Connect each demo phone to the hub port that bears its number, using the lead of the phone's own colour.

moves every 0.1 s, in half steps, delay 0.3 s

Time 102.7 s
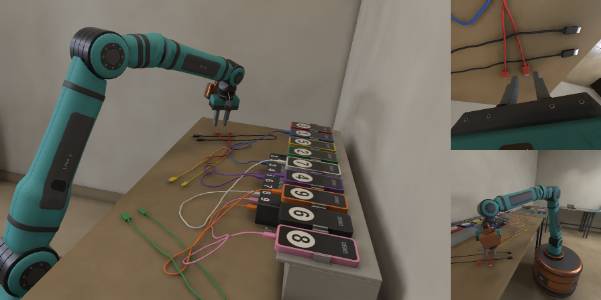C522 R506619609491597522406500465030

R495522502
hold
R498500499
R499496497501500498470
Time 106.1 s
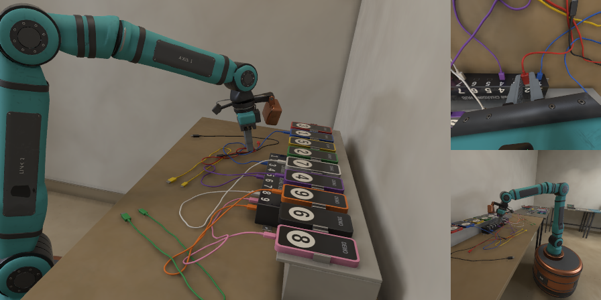C522 R531608518525597502497499600015

R511544494498514499500
R506524496
hold
R499500497500502500500
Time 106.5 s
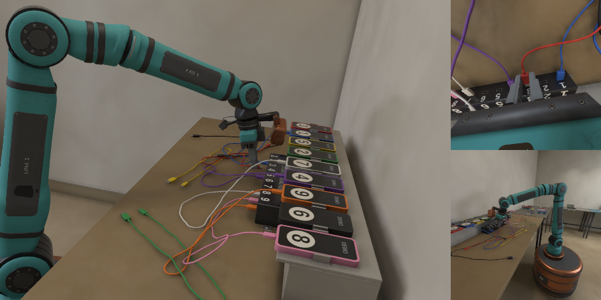C522 R536620512526597495519500598015

hold
hold
hold
R503498499
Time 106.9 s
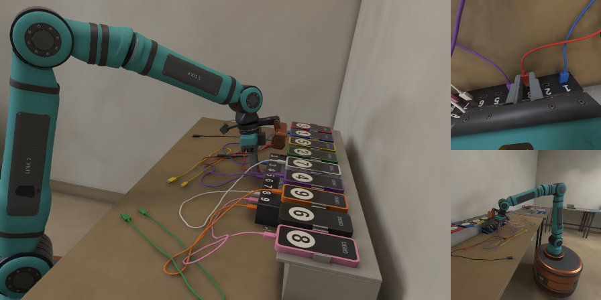C522 R536622512526596495521500598015

R508498497
R511498496
R511498494
R511498496
R513496495
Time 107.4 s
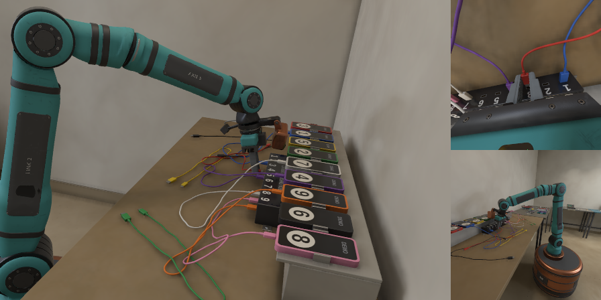C522 R537622512526596494521500598015

R513496495
R513496495
R516496494
R518498495
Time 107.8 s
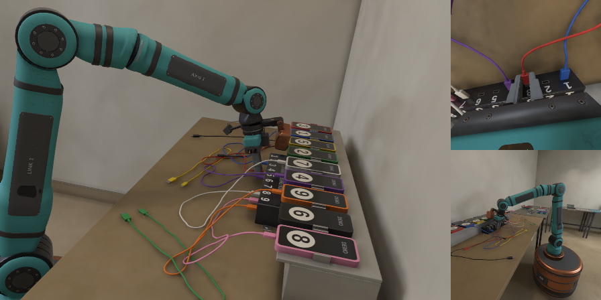C522 R539623512525597494521500598015

R516498494
hold
hold
R503498497
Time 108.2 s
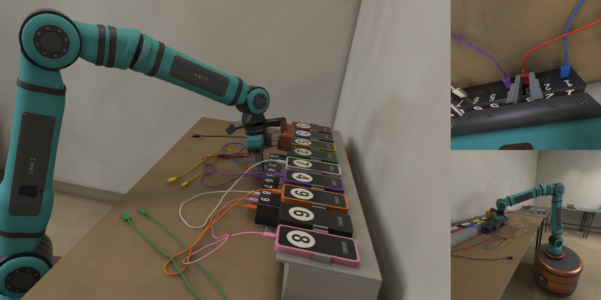C522 R541623511524597495521500598015

R501498498500498496510
R499498497
hold
hold
R496492500
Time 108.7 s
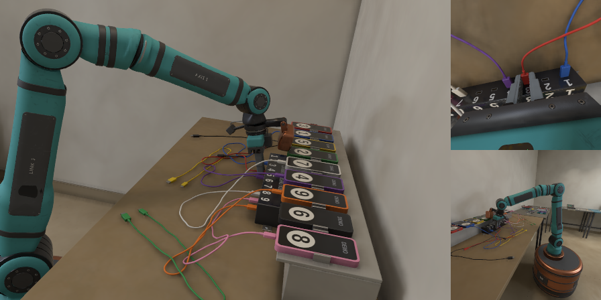C522 R541623511524597495521500598018

R496478500500500500500
R494458499500496500500
R490432502500486500500
R491410511501476498500
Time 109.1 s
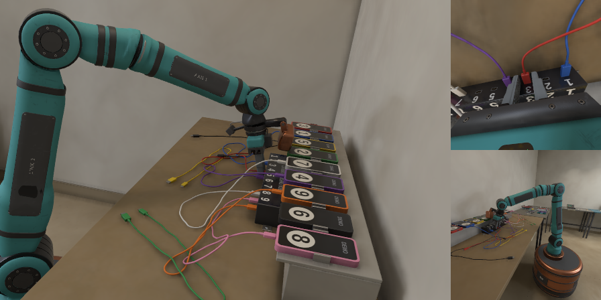C522 R541623511526596495520500598025

R494398537501464498500
R501402566501454498500
R510426599501448498500
R518452620501446498500
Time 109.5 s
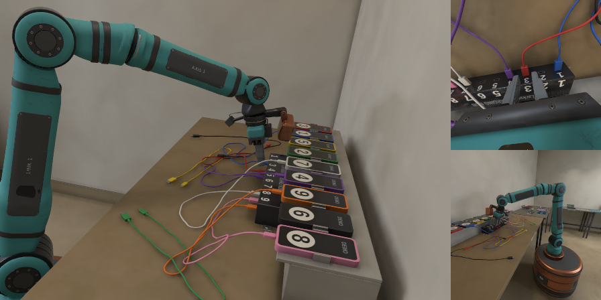C522 R540613512526596496514500599025

R525476634501446498500
R527490639501446498500
R527496639501446498500
R527498639503446499500
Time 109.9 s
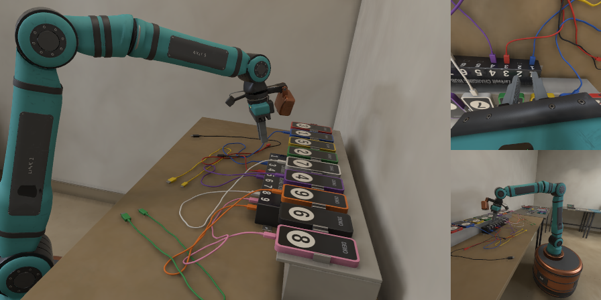C522 R541599527527596504485500599025

R527498639503446497500
R527500639503448497500
R527504639503448497500
R527512635503448499513
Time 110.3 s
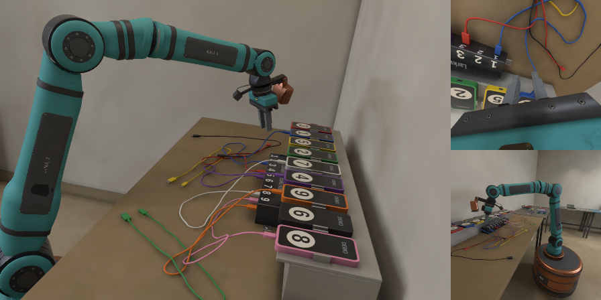C522 R546598551525596512454501589025

R523534614503450499500
R518556587503454499500
R510568551503460499500
R504570521503468499500
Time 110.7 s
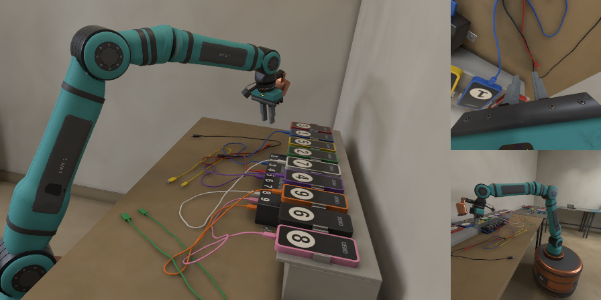C522 R551599576521596521428501570028

R501558503503478499500
R499544497503486499500
R499526497
hold
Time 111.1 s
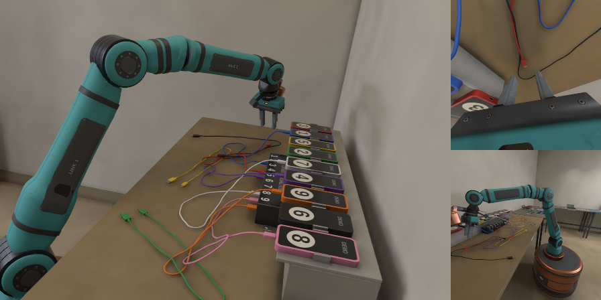C522 R553610587515595526413501550038

hold
hold
R499512502500500500496
R501530507500502500500
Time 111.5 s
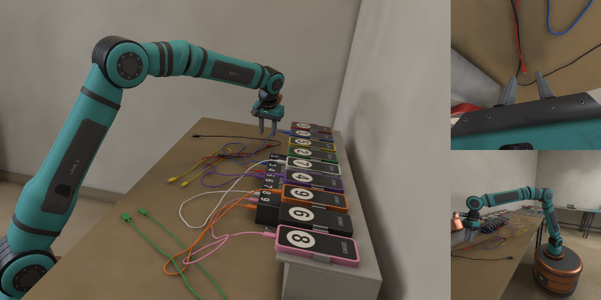C522 R553616587514595528410500544038

R504548511
R505554513
R504546511
R503536508
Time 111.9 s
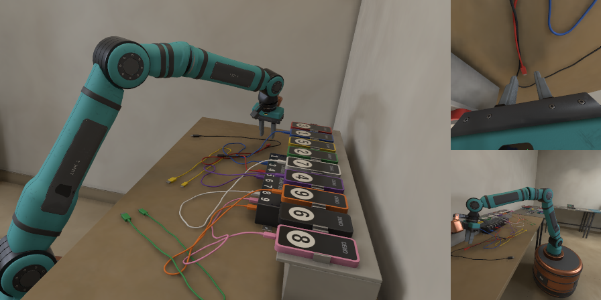C522 R554619588514595528410500545034

R500520504
hold
hold
R499498497500500500466
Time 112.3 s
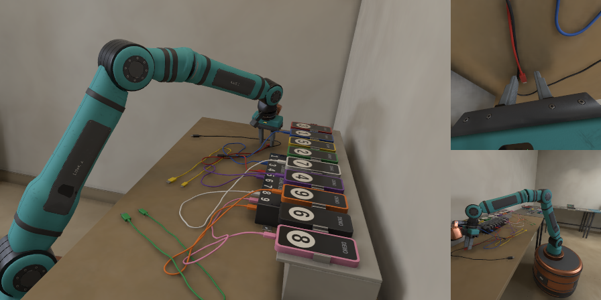C522 R554628590514595528411500545034

hold
hold
R498498499
hold
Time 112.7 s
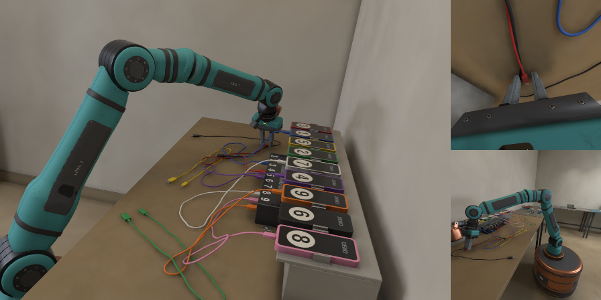C522 R555628590514595528411500545014

hold
R498482499
R498464499502504501500
R498448499502518501500
R499442497503534499500
R499438497501550498500
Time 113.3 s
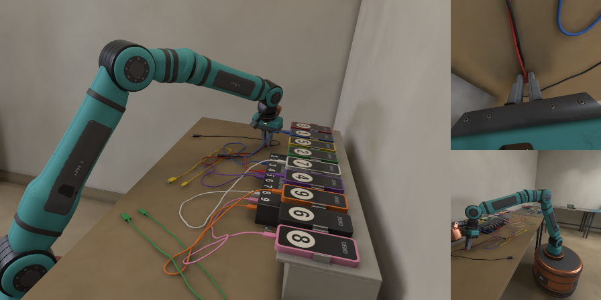C522 R555628590514595527411500545011

R499436497501562498500
R497432497502568496500
R497432497502572496500
R499430493502572496500
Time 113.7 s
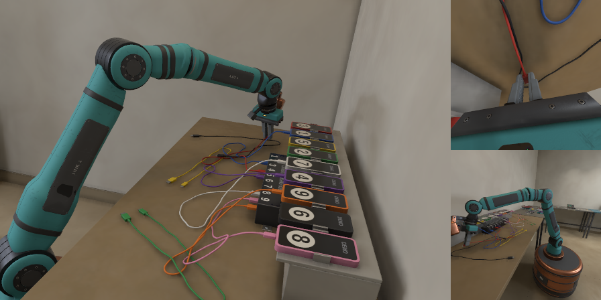C522 R555619590518595526419500559011

R500434489502572496500
R505442480502572496500
R511454472502570496500
R523474469500566496500
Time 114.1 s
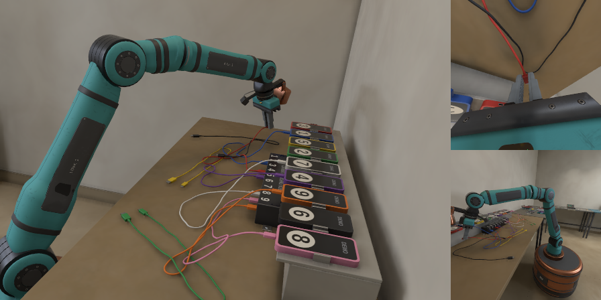C522 R555608590529594516451500587011

R532494473499560497500
R536506479499552497500
R533508484499542497500
R530506487499528497500
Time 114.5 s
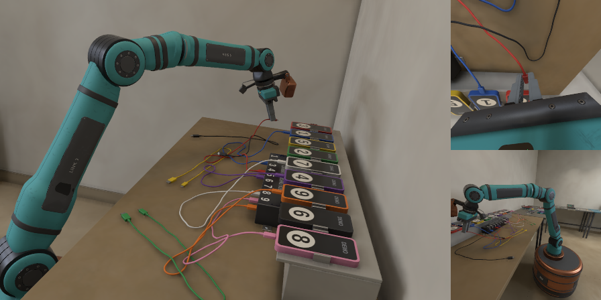C522 R557600586535594504491499600011

R526508492500516500500
R519504493
R508500497500502500500
R501498498
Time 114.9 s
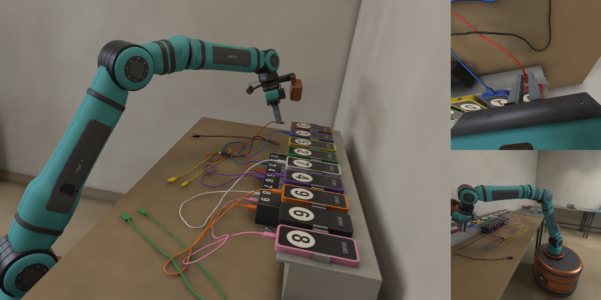C522 R563602583536593494518500598011

hold
hold
hold
R499496497
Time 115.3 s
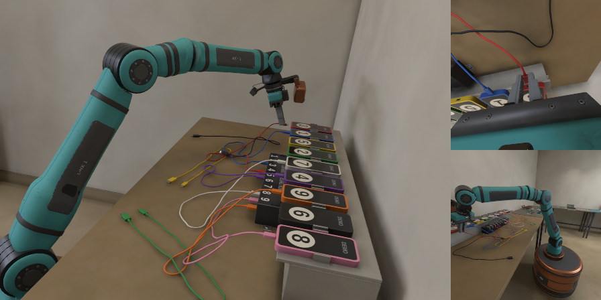C522 R565603583535593492521500598011

R502496496
R507496494
R509496495501500498500
R511496496
R511496496
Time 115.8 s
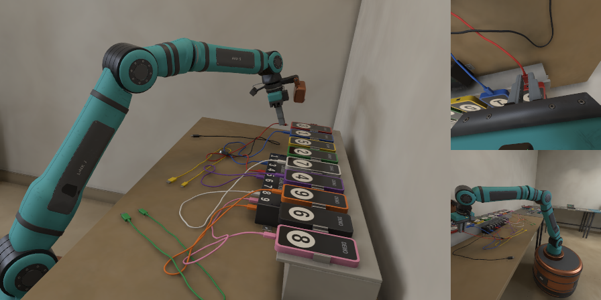C522 R566603583535593493521500598011

R511496496
R511496494
R511496494
R514496493
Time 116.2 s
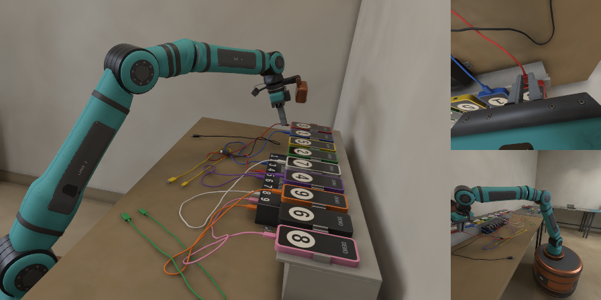C522 R568603582536593493521500598011

R516496494
hold
hold
hold
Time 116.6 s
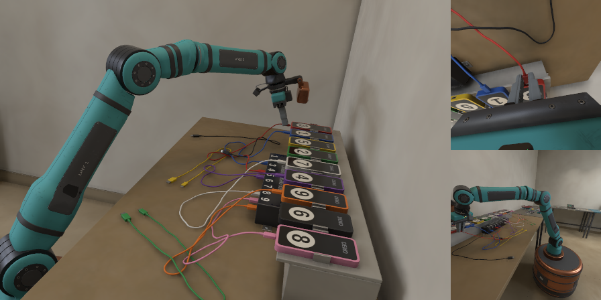C522 R568603582535594493521500598011

hold
hold
hold
R503496497
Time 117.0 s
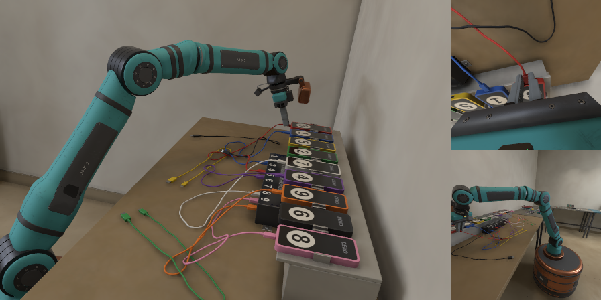C522 R569603582535594493521500598011

R499496497499500497510
hold
hold
R495496498501500498500
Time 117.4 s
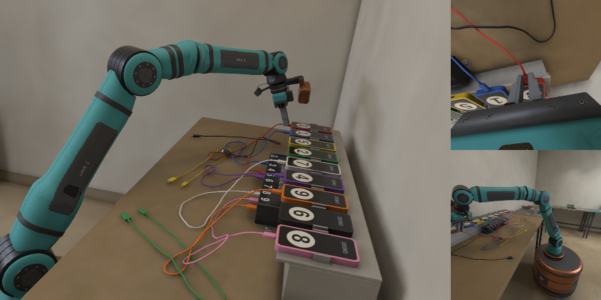C522 R569603582535593493521500598013

R494494499
R489480500501498498500
R481466503500492500500
R465460504500476500500
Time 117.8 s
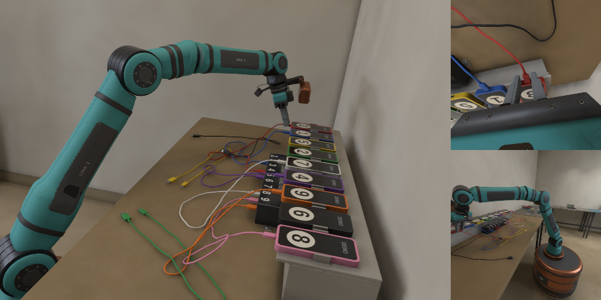C522 R570603582535593492521500598021

R450464508502456501509
R440472510501440503500
R433480512501430503500
R431488513499424502500
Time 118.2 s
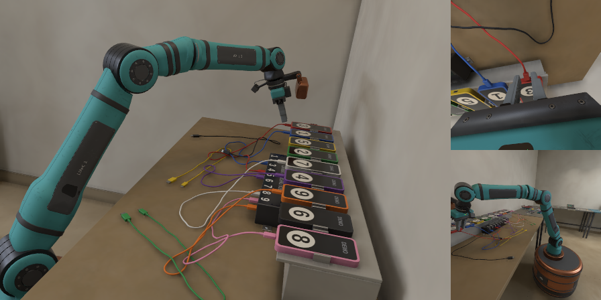C522 R566598583536593495513500599021

R428492514501422503500
R428496514501422503500
R430498514501422503500
R430498514499422502500
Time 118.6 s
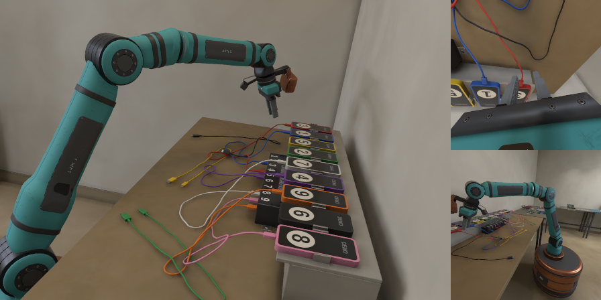C522 R555596585534594510471500596030

R429500512499422502500
R429500512499422502500
R429500512498422504500
R430500514498422504500
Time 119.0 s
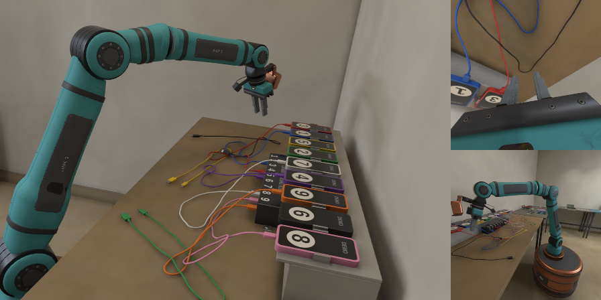C522 R543596588525594523431500572030

R430498514499422502500
R429498512499420502500
R429500512497420501500
R429502512497422501500
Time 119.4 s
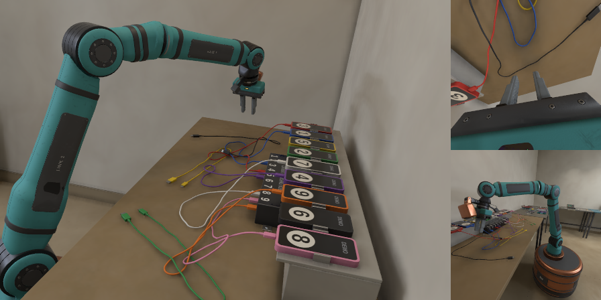C522 R531596590510595531405500533030

R428502514497422501500
R428500514497422501500
R428500514497422501500
R431500513497422501500
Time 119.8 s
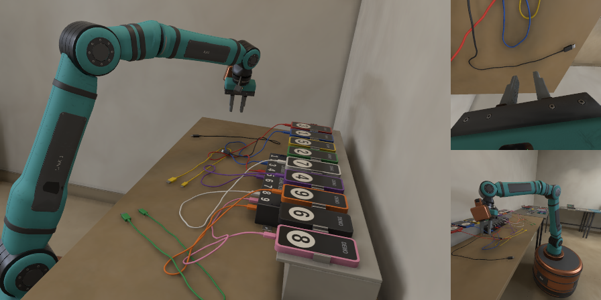C522 R518597592496595531401500486030

R431500513498422499500
R429502512498422499500
R429504512498422499500
R429508512498422499500
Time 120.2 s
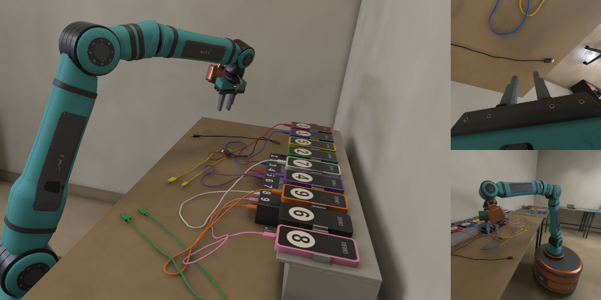C522 R506597595483595524418500442030

R432514513498422499500
R438524511498422499500
R450536508498422499500
R467546505499426497500
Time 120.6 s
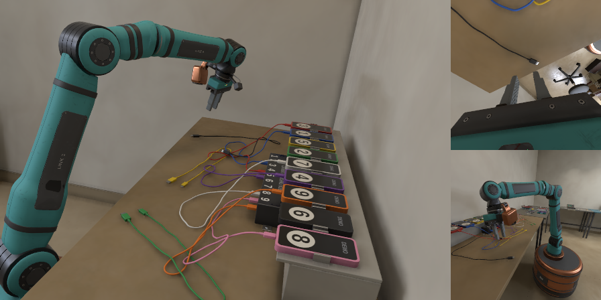C522 R494599597475596513454500411030

R484550502499432497500
R492548499501442498500
R496542498500452500500
R499536497500464500500
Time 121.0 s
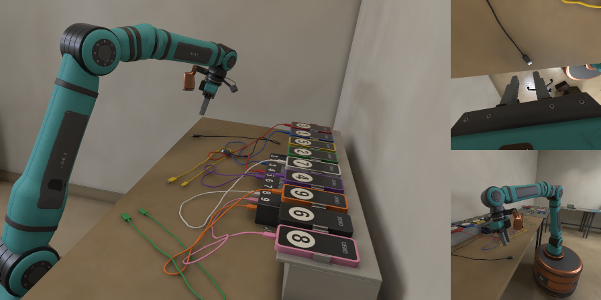C522 R487606599473596500498500400030

R499530497498476499500
R499520497500486500500
hold
hold
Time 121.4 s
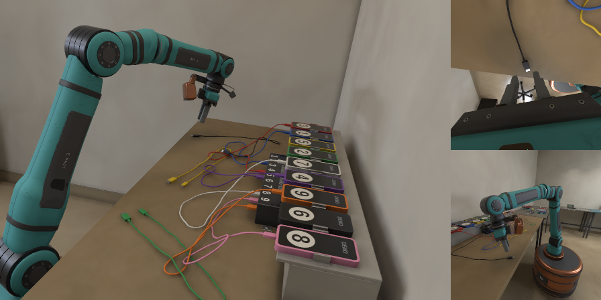C522 R486614599474596493526500403030

hold
R495514498501500498500
R491532496
R487548494
R485556493
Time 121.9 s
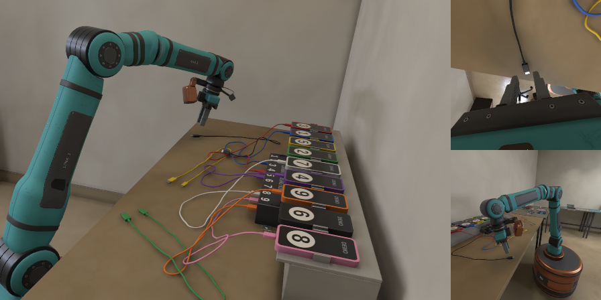C522 R486616599475596492530500405030

R485550493500498500500
R487540494
R491520496
R495508498
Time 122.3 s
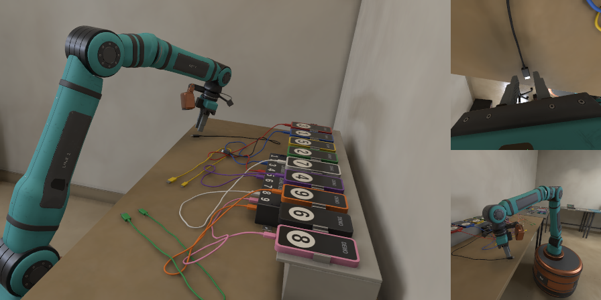C522 R485623598475597492530500405030

hold
R498498499501500498470
hold
R499496497
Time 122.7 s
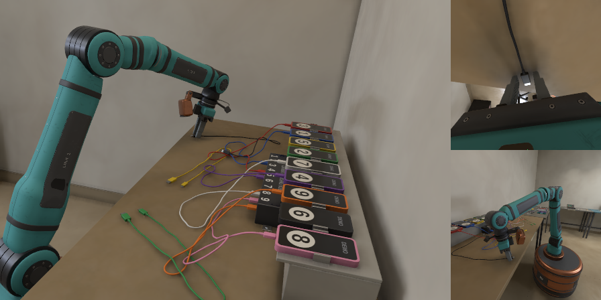C522 R483629598475597492531500405030

hold
hold
hold
R498480499500502500500
R498460499500508500500
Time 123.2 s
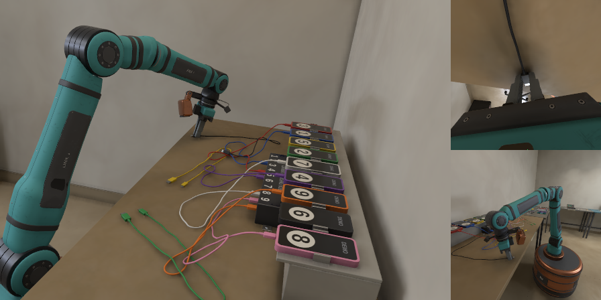C522 R483629598476597492531500405015

R498434499500522500500
R500418496500536500500
R500404489500552500500
R504396482500564500500
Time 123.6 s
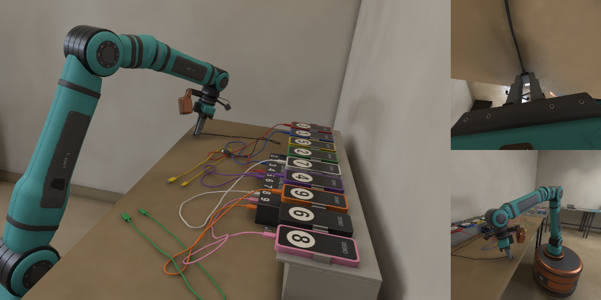C522 R483625598476597492528500404015

R510400463500572500500
R518410445502574501500
R527430422502574501500
R530452408500574500500
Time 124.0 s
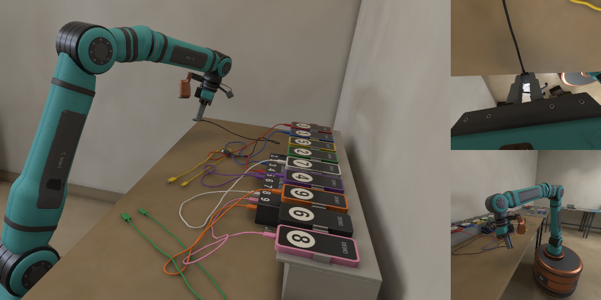C522 R484609596475597500497499400015

R535474399500574500500
R534488395500576500500
R536494391500576500500
R536496391498576499500
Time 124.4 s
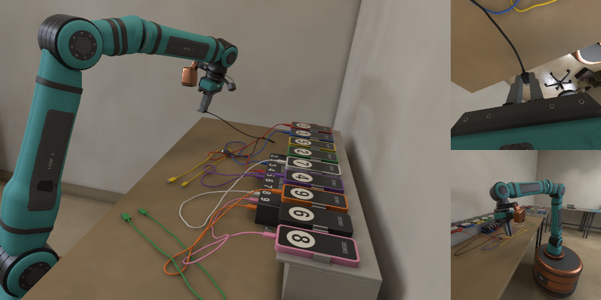C522 R489598583477597512454499411015

R538496392498574499500
R537498394499574497500
R537496394501574498500
R535496393501574498500
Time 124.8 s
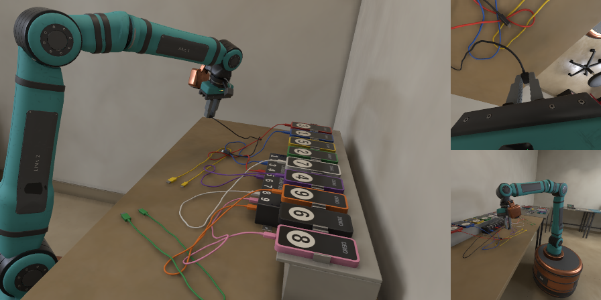C522 R496597565484596521419499441015

R536496391501574498500
R536498391498574499500
R537498394498576499500
R537498394498576499500
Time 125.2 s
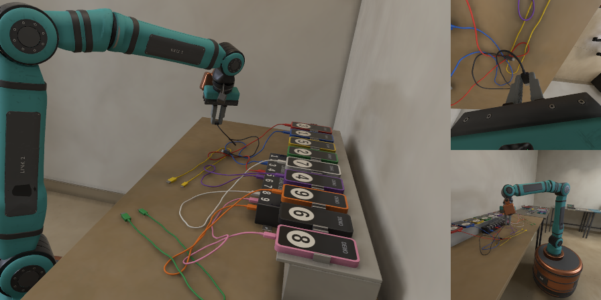C522 R502597547495596526402499483015

R537496394499574497500
R538496392499574497500
R538496392498574499500
R537498394498576499500
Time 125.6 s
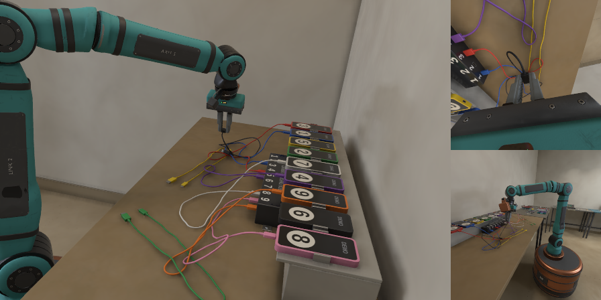C522 R509597528506596526404499528015

R537498394498574499500
R537500394498574499500
R537504394499574497500
R535516397498576499500
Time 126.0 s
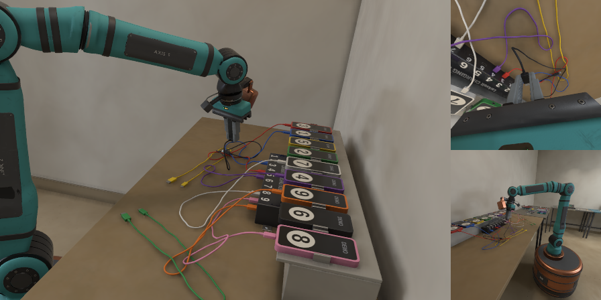C522 R516597510517597520426499567015

R531538413498576499500
R526560433498574499500
R521578459498568499500
R516582479498562499500
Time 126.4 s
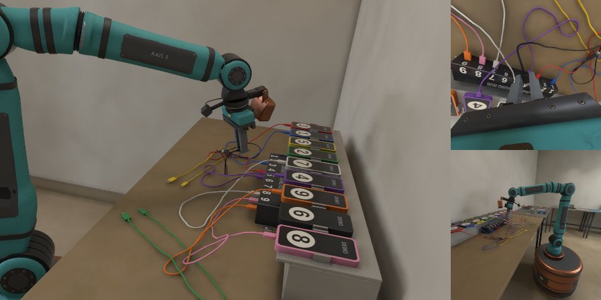C522 R523599492524596511463499593015

R517576492498552499500
R520566496498542499500
R520552496500530500500
R515538496500518500500
